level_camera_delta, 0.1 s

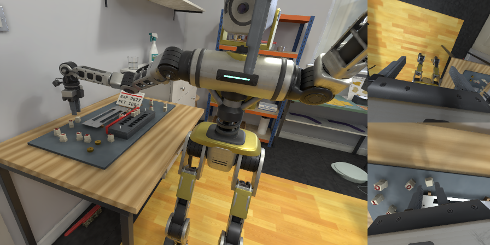R -504 419 896, 0 100 0, -3 0 100, 30. L 137 27 208, 0 100 0, -95 0 31, 110. Base. Camera 491, 4 43 90, 100 -9 0

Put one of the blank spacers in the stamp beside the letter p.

R501510501500501500500 L500500500 B500500500
